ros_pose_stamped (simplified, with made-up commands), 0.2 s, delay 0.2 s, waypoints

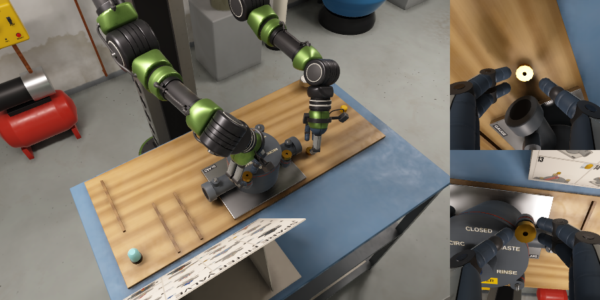R 650 -63 153, 1 0 -100, 21 -98 0, 31, tips 0 -24 145, 12 24 146, -12 24 147. L 614 203 62, 0 0 -100, 83 -55 0, 36, tips 0 27 145, 12 -26 146, -12 -26 147. Base. Camera 1060 -338 903, -54 28 -79, 52 86 -5
right_pose: {position: {x: 0.6502, y: -0.0633, z: 0.1533}, orientation: {x: 0.994, y: 0.105, z: 0.004, w: 0.002}}
right_gripper: {position: 0.0311}
right_thumb: {thumb_x: 0.0000, thumb_y: -0.0243, thumb_z: 0.1452}
right_index: {index_x: 0.0115, index_y: 0.0237, index_z: 0.1464}
right_middle: {middle_x: -0.0115, middle_y: 0.0240, middle_z: 0.1470}
left_pose: {position: {x: 0.6139, y: 0.2033, z: 0.0617}, orientation: {x: -0.881, y: -0.472, z: 0.000, w: 0.002}}
left_gripper: {position: 0.0361}
left_thumb: {thumb_x: 0.0000, thumb_y: 0.0271, thumb_z: 0.1451}
left_index: {index_x: 0.0115, index_y: -0.0260, index_z: 0.1465}
left_middle: {middle_x: -0.0115, middle_y: -0.0261, middle_z: 0.1467}
base: {forward: 0.0000, left: 0.0000, turn_left: 0.000}

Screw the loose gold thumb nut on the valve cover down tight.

right_pose: {position: {x: 0.6504, y: -0.0630, z: 0.1542}, orientation: {x: 0.957, y: 0.290, z: 0.001, w: 0.000}}
right_gripper: {position: 0.0257}
right_thumb: {thumb_x: 0.0000, thumb_y: -0.0213, thumb_z: 0.1447}
right_index: {index_x: 0.0115, index_y: 0.0212, index_z: 0.1459}
right_middle: {middle_x: -0.0115, middle_y: 0.0203, middle_z: 0.1461}
left_pose: {position: {x: 0.6136, y: 0.2036, z: 0.0613}, orientation: {x: -0.881, y: -0.472, z: 0.000, w: 0.001}}
left_gripper: {position: 0.0356}
left_thumb: {thumb_x: 0.0000, thumb_y: 0.0268, thumb_z: 0.1450}
left_index: {index_x: 0.0115, index_y: -0.0257, index_z: 0.1464}
left_middle: {middle_x: -0.0115, middle_y: -0.0255, middle_z: 0.1465}
base: {forward: -0.0002, left: -0.0002, turn_left: 0.000}
